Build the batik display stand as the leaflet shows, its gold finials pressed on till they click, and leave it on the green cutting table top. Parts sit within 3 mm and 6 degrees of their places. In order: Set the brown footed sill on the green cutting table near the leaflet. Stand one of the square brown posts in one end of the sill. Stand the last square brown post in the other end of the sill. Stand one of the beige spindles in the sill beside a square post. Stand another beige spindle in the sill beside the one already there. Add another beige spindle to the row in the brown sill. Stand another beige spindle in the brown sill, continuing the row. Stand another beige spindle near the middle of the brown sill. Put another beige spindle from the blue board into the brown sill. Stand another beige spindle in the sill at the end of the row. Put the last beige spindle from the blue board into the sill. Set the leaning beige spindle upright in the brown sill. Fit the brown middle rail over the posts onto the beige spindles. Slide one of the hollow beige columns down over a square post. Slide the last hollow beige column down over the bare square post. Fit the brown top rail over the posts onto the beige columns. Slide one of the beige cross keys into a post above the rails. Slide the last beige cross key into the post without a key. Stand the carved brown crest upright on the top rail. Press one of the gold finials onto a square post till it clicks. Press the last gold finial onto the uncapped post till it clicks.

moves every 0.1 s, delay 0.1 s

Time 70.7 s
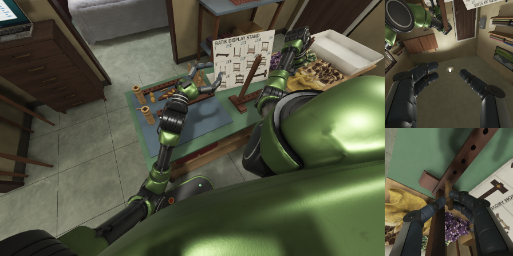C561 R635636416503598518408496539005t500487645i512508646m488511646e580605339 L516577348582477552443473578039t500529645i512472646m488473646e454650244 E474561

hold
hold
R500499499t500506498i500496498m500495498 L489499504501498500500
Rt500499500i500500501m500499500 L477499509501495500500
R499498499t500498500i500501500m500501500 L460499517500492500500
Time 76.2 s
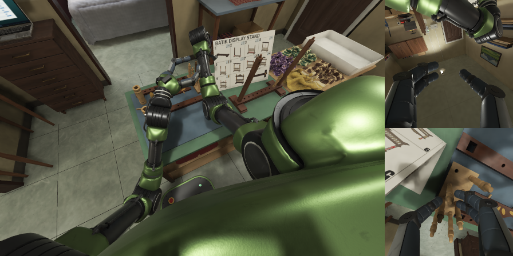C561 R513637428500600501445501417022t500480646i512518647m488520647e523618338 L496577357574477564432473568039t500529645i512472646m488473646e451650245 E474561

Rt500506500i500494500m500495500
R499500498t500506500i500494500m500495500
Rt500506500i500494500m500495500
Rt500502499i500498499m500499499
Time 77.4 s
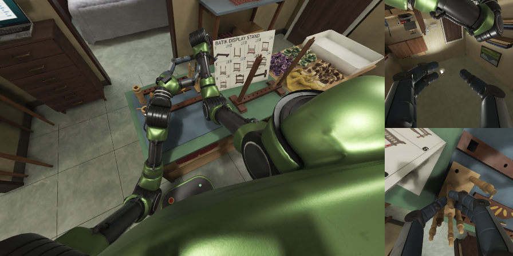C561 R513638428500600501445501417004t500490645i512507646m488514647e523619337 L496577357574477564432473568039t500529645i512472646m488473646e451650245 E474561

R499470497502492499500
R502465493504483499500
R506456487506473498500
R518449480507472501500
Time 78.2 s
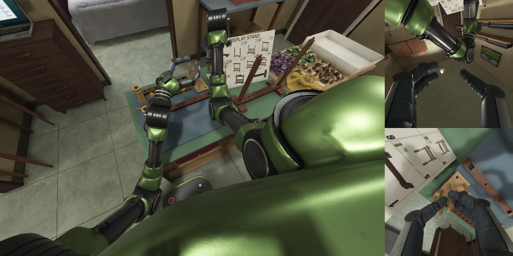C561 R524611420493599512475510404004t500490645i512507646m488514647e530620338 L496577357574477564432473568039t500529645i512472646m488473646e451650245 E474561

R572460481508517514500
R575465485510522514500
R578471487511526514500
R580478489511529514500i500495498m500487494
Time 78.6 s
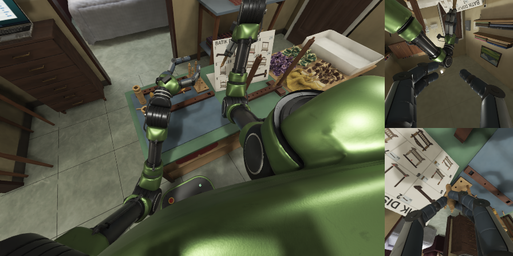C561 R547598415481595523456513411004t500490645i512507646m488514647e545619339 L496577358574477564432473568039t500529645i512472646m488473646e451650245 E474561

R581486491510532514500
R581496492507533513500
R581506493501533512500
R579516494495533510500
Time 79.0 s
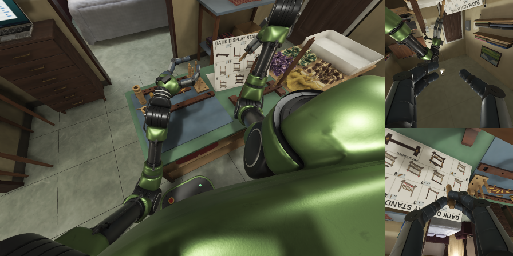C561 R573594413477589540426511434003t500490645i512507646m488514646e560620336 L496577358574477564432473568039t500529645i512472646m488473646e450650245 E474561

R577525495490532508500
R574532495486532506500
R572537495482531504500
R570541495479530503500
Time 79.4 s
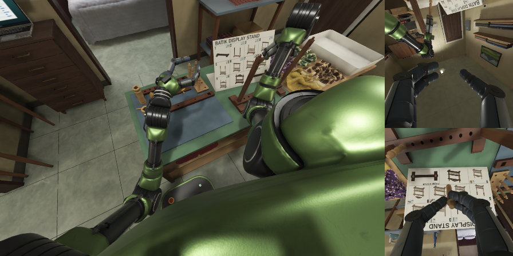C561 R599603413483591537407497464003t500490645i512507646m488514646e570618335 L496577358574477564432473568039t500529645i512472646m488473646e450650245 E474561

R568545496477528501500
R561547498476524499500
R552547500475519497500
R537542502479513496500
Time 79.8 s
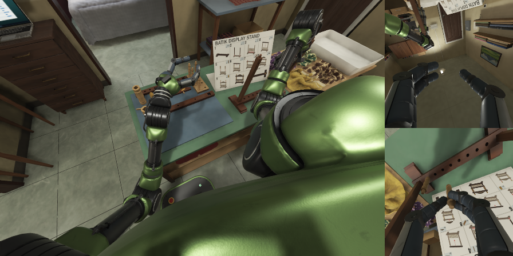C561 R621618412489598517401490496003t500490645i512507646m488514646e577611337 L496577358574477564432473568039t500529645i512472646m488473646e450650245 E474561

R521536501485507496500
R509525501492503497500
R502514500
Ri500496499
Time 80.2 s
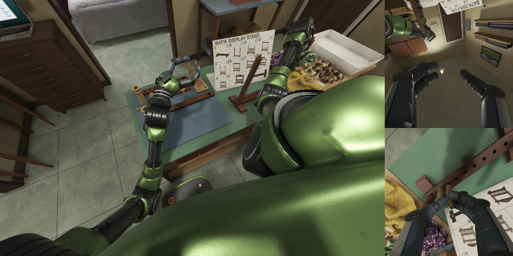C561 R629630412493600501400493506003t500490645i512507646m488514646e579604340 L496577357574477564432473568039t500529645i512472646m488473646e450650245 E474561

hold
hold
Rt500509496i500497499m500488495
Rt500507497i500499499m500490496
R498500499
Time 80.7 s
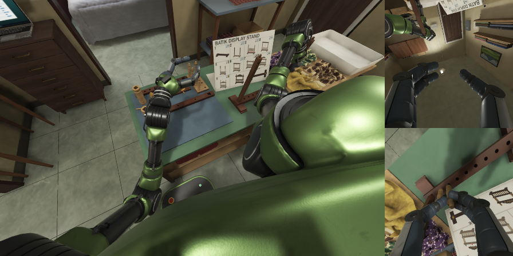C561 R629630412494600501400494506004t500490645i512507646m488514646e579604340 L496577357574477564432473568039t500529645i512472646m488473646e450650245 E474561

R497501498
R497503498
R498504498
R499505499
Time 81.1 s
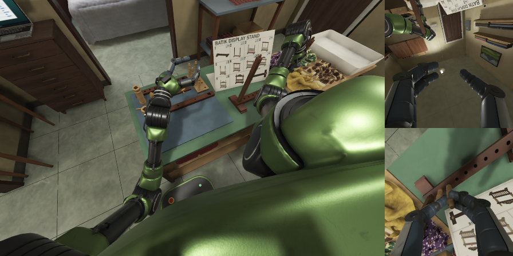C561 R628631412494600501400494506004t500489645i512508646m488514646e578605340 L496577357574477564432473568039t500529645i512472646m488473646e450650245 E474561

R499505499
R499505499
R499505498
R499505498
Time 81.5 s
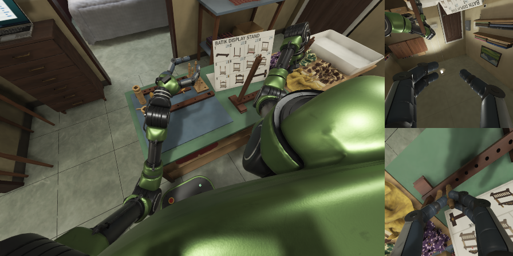C561 R628633412494600501400494506004t500489645i512508646m488514646e578605340 L496577357574477564432473568039t500529645i512472646m488473646e450650245 E474561

R500505498
R500504498
R500504498
hold
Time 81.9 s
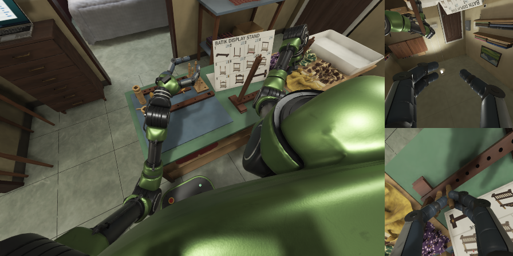C561 R628635412494600501400494506004t500489645i512508646m488514646e578606339 L496577357574477564432473568039t500529645i512472646m488473646e450650245 E474561

R499501499
hold
hold
hold
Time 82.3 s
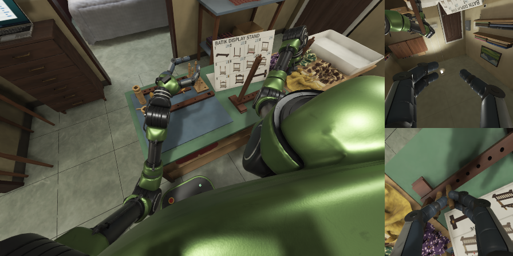C561 R628636412494600501400494506004t500490645i512508646m488514646e578607339 L496577358574477564432473568039t500529645i512472646m488473646e450650245 E474561

R500499499t500505498i500499500m500492497
R500498498t500502499m500497499
R500497498t500499500i500501500m500501500
R500495498t500498500i500502500m500502500
R500486499t500497500i500504500m500503500
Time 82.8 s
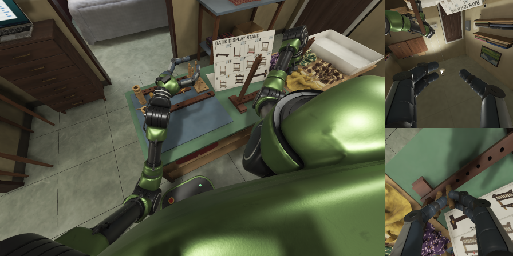C561 R628636412494600501400494506006t500488645i512508646m488516647e578607339 L496577358574477564432473568039t500529645i512472646m488473646e450650245 E474561

R501475499t500496500i500505500m500504500
R501467498504504500500t500488500i500517500m500512499
R500464498509508501500t500483501i500519501m500514500
R496466499519515502500m500509500
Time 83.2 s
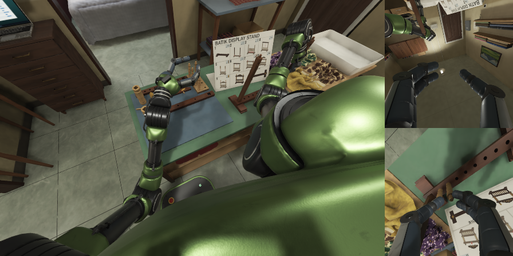C561 R629629412494600503401494508024t500480645i512519646m488524646e579604340 L496577357574477564432473568039t500529645i512472646m488473646e450650245 E474561

R492468501527521504500t500492500
R486469504533524507500m500501500
R481468508535524510500
R477467511536523513500
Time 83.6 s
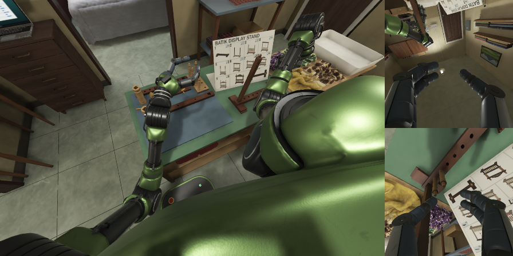C561 R626618414493594533405483527044t500469645i512529647m488530646e579609337 L496577357574477564432473568039t500529645i512472646m488473646e450650245 E474561

R474467514536522516500
R471466515536522518500
R469465515535521520500
R467464515533521523500
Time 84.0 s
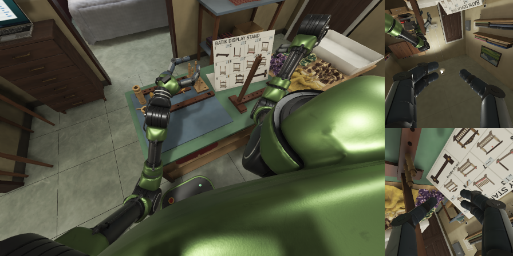C561 R617607420492571570419454537044t500469645i512530647m488530646e578617332 L496577358574477564432473568039t500529645i512472646m488473646e450650245 E474561

R465464514531520526500
R464464514529520529500
R463465512527520531500
R463464511524519533500
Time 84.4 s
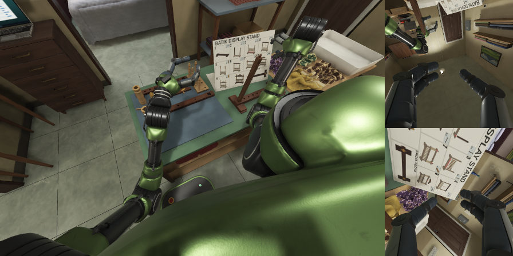C561 R606595425494541591445422531044t500469645i512530647m488530646e574622329 L496577358574477564432473568039t500529645i512472646m488473646e450650245 E474561

R462466509522519535500
R462467508519518537500
R461470506516517538500
R460473504512516539500
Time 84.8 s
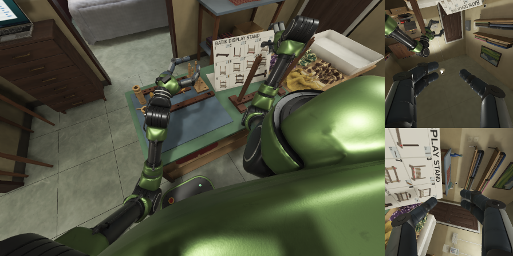C561 R594584429504517598486402517044t500469645i512530647m488530646e569625328 L496577358574477564432473568039t500529645i512472646m488473646e450650245 E474561

R458476501509515539500
R455483497506514540500
R451491493503513540500
R445505487499511539500
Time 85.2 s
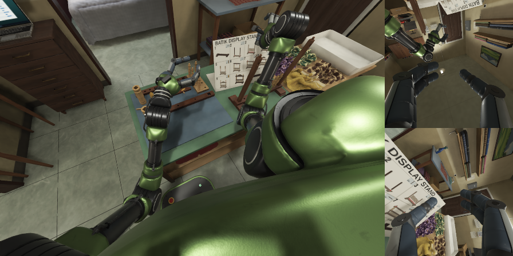C561 R580577430515512598532405506044t500469645i512530647m488530646e564625331 L496577358574477564432473568039t500529645i512472646m488473646e450650245 E474561

R440519481497509538500
R438532474495504534500
R439542470495500529500
R442548467495496525500
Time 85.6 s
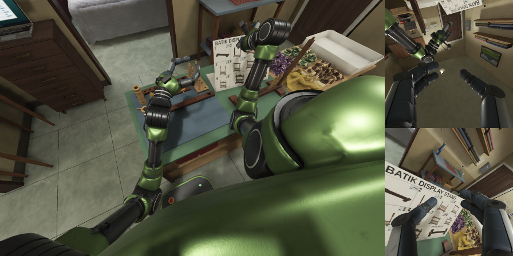C561 R561583424517522596568427505044t500469645i512530647m488530646e556630328 L496577358574477564432473568039t500529645i512472646m488473646e451650245 E474561

R444552467495494522500
R447555466494493520500
R448556466494492519500
R450557466494491519500
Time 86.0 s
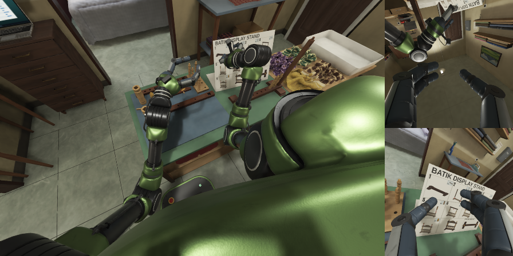C561 R543601413504531595583446514044t500469645i512530647m488530646e549642313 L496577358574477564432473568039t500529645i512472646m488473646e451650246 E474561

R450558467494491519500
R451559468494492520500
R450559470493493522500
R451559475494494525500
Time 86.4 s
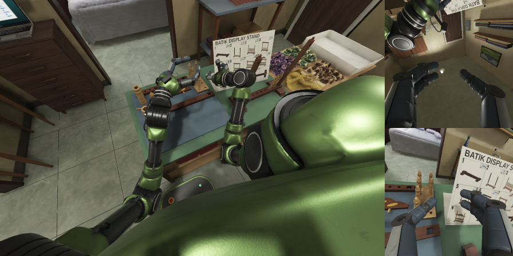C561 R527620403488537592591467525044t500469645i512530647m488530646e544651294 L496577358574477564432473568039t500529645i512472646m488473646e451650246 E474561

R454555482495496527500
R465544495498499524500
R478529507500501517500
R489514510501501509500
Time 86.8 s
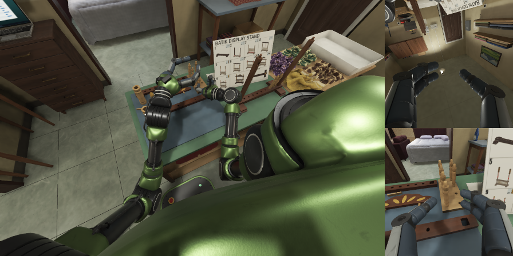C561 R512637398475536590595495529044t500469645i512530647m488530646e542654277 L496577358574477564432473568039t500529645i512472646m488473646e451650246 E474561

hold
hold
hold
hold
R499500504t500505500i500495500m500495500
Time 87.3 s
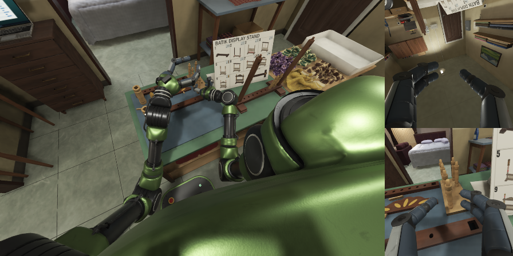C561 R511640400473534590596500529044t500469645i512530647m488530646e542654276 L496577358574477564432473568039t500529645i512472646m488473646e451650246 E474561

R497502509
R495504515t500505500i500495500
R495506518t500505500i500495500m500495500
R495506518t500505500i500495500m500495500
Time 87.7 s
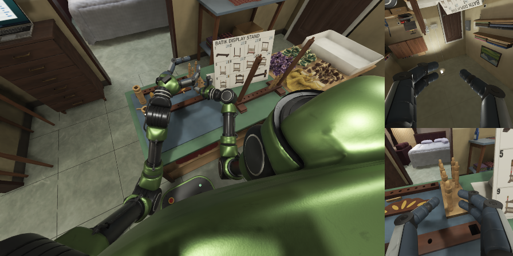C561 R510641404473534590596499529034t500474645i512525647m488525646e542654278 L496577358574477564432473568039t500529645i512472646m488473646e451650246 E474561

R495505516501500501500t500505500i500495500
R495503512t500505500i500495500m500495500
R497502508t500505500i500495500m500496500
R498501504t500505500i500495500m500496500
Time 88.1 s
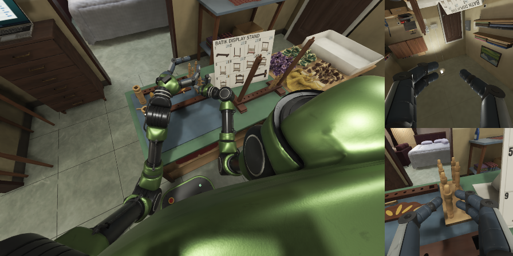C561 R508643409473534590596500529022t500480645i512519647m488520646e542654282 L496577358574477564432473568039t500529645i512472646m488473646e451650246 E474561

Rt500505500i500495500m500495500
Rt500505500i500495500
Rt500499500i500499500m500495500
Rt500501500i500498500m500499500
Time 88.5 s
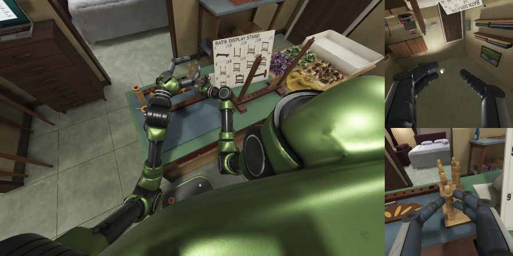C561 R508643410473533590596500529014t500484646i512515647m488515647e542653283 L496577358574477564432473568039t500529645i512472646m488473646e451650246 E474561

Rt500506498i500495498m500497499
Rt500512495i500492496m500494497
Rt500514494i500489496m500491496
Ri500490496
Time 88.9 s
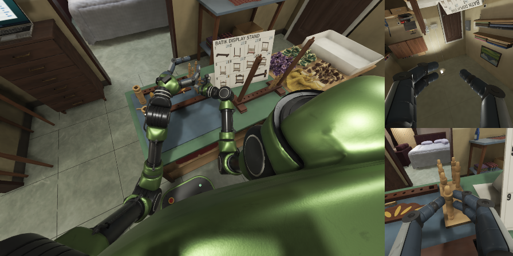C561 R508643410473533590596500529011t500486645i512514646m488514646e542653283 L496577358574477564432473568039t500529645i512472646m488473646e451650246 E474561

hold
R500494499
R500484499
R500472499501500500500
R501463498504499500500
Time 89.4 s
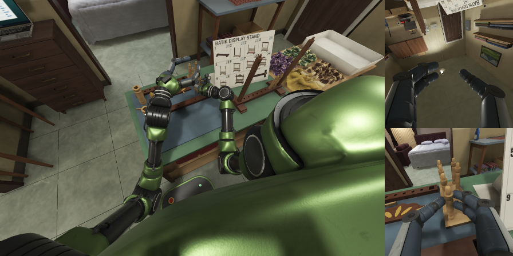C561 R508642410473533590596500529011t500486645i512514646m488514646e542653284 L496577358574477564432473568039t500529645i512472646m488473646e451650246 E474561

R505452498508500502500
R512440497514501503500
R521432497518503504500
R529428496521504504500
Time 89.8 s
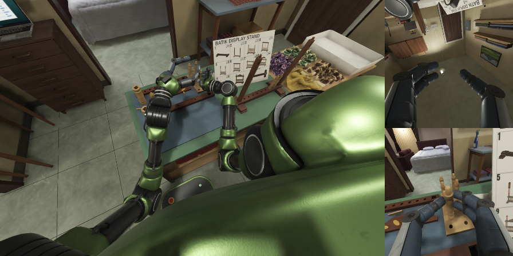C561 R509628410472527592596500529011t500486645i512514646m488514646e542653287 L496577358574477564432473568039t500529645i512472646m488473646e451650246 E474561

R535427495522506505500
R540428495522508505500
R543430494521510506500
R546433493519511506500
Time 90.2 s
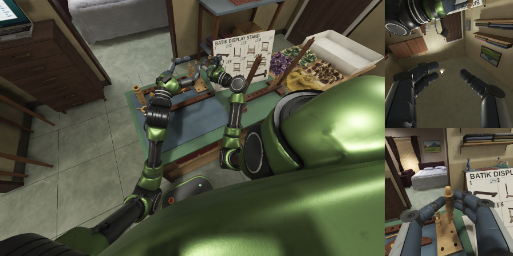C561 R520604409477503597597499523011t500486645i512514646m488514646e544652289 L496577358574477564432473568039t500529645i512472646m488473646e451650246 E474561

R549435492518512507500
R552437492516512507500
R555440492514512509500
R559443491511512510500
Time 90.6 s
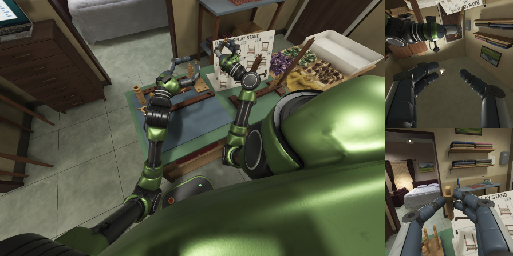C561 R536582408490482598599503510011t500486645i512514646m488514646e547651292 L496577358574477564432473568039t500529645i512472646m488473646e451650246 E474561

R564450490507511512500
R569458490503510513500
R574472491500509514500
R577488494497508515500
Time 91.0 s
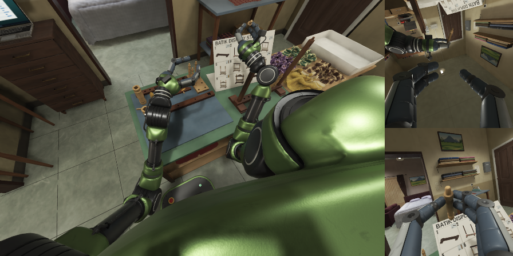C561 R557565405505473596599515499011t500486645i512514646m488514646e553648298 L496577358574477564432473568039t500529645i512472646m488473646e451650246 E474561

R578507497494507514500
R575523500490508512500
R569537502487510509500
R561548503484512506500
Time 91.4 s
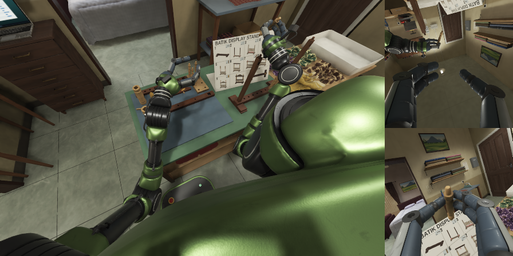C561 R582565405517481597595529490011t500486645i512514646m488514646e562646300 L496577358574477564432473568039t500529645i512472646m488473646e450650246 E474561

R554557504481515504500
R547563504479518502500
R541567504478520501500
R535571504478521500500
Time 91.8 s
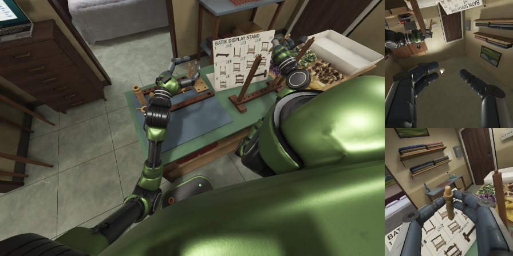C561 R602583407532501595590530470011t500486645i512514646m488514646e564647297 L496577358574477564432473568039t500529645i512472646m488473646e450650246 E474561

R530574503478522499500t500511496i500489496m500490496
R525576502478521498500
R521576501479520496500
R516573500480517494500
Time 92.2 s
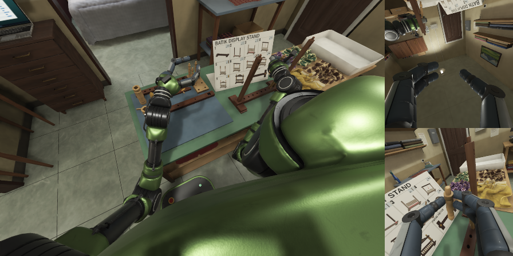C561 R613608408553522582580519443011t500486645i512514646m488514646e560649294 L496577358574477564432473568039t500529645i512472646m488473646e450650246 E474561

R511565500483514494500
R505551499488509495500
R502534499493505497500
R500518498
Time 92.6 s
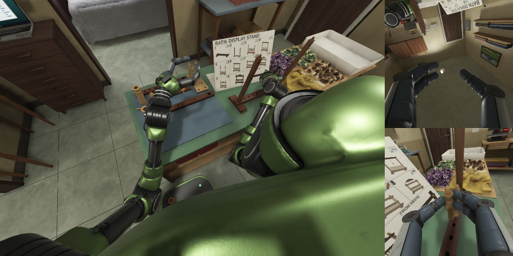C561 R618630408568533566570501428011t500486645i512513646m488514646e556650291 L496577358574477564432473568039t500529645i512472646m488473646e450650246 E474561

R500506499
R499501499
hold
hold
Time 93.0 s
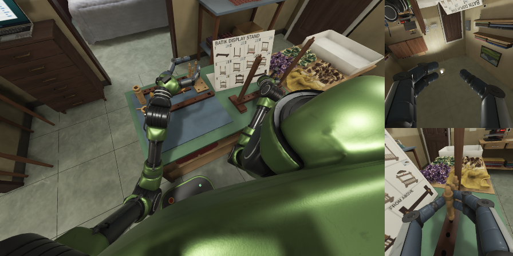C561 R618635408569534564568498427011t500486645i512513646m488514646e555651290 L496577358574477564432473568039t500529645i512472646m488473646e450650246 E474561

hold
R499500498
R498501498
R498503498
R498504498
R499504498
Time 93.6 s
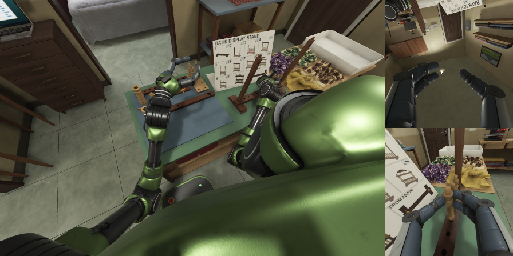C561 R618636408569534564568498427011t500486645i512513646m488514646e555651290 L496577358574477564432473568039t500529645i512472646m488473646e450650246 E474561

R499504499
R500504499
R500505499500500501500
R500505499
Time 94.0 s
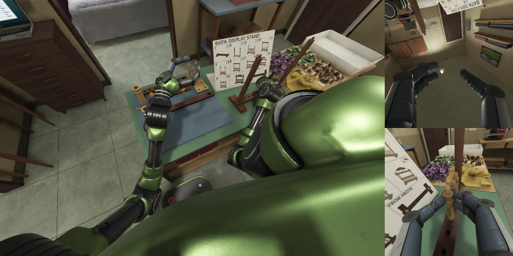C561 R618637408569534564568498427011t500486645i512513646m488514646e554651289 L496577358574477564432473568039t500529645i512472646m488473646e450650246 E474561

R500505499499500501500
R500505499499500501500
R501504499
R501502499500500501500
